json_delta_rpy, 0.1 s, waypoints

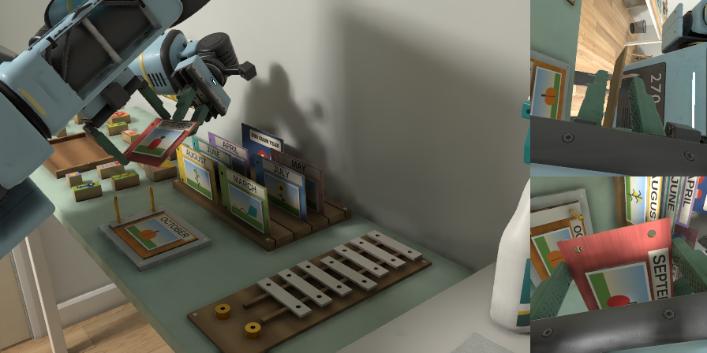R 406 66 954, 52 -11 -85, 85 16 50, 103. L 458 -6 985, -71 -61 -35, -51 11 85, 24. Base. Camera 40 -853 1278, 52 76 -39, 81 -58 -5

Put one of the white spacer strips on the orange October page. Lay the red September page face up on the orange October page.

{"right": {"position": {"x": -0.1, "y": -0.2, "z": 0.3}, "rotation": {"roll": 0.0, "pitch": 0.1, "yaw": -0.5}, "grip": 0.88}, "left": {"position": {"x": 15.3, "y": 13.6, "z": 5.8}}, "base": {"forward": 0.3, "left": 0.0, "turn_left": 0.0}}
